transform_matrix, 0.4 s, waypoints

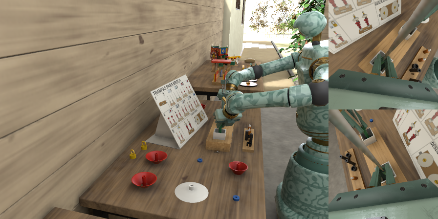R 545 210 861, 17 66 -73, 97 -26 -1, 13. L 540 393 857, 34 -58 -74, -87 -50 -1, 13. Base. Camera 425 1588 1344, 29 -90 -33, -95 -31 -2
right matrix: 0.198 0.966 0.167 0.545 0.707 -0.259 0.659 0.210 0.679 -0.012 -0.734 0.861; gripper: 0.013
left matrix: 0.361 -0.868 0.341 0.540 -0.648 -0.497 -0.577 0.393 0.670 -0.013 -0.742 0.857; gripper: 0.013
base: 0.000 0.000 0.000

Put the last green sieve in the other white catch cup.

right matrix: 0.198 0.966 0.169 0.544 0.706 -0.260 0.659 0.210 0.681 -0.011 -0.733 0.832; gripper: 0.027
left matrix: 0.361 -0.867 0.345 0.539 -0.647 -0.499 -0.577 0.393 0.672 -0.015 -0.741 0.827; gripper: 0.027
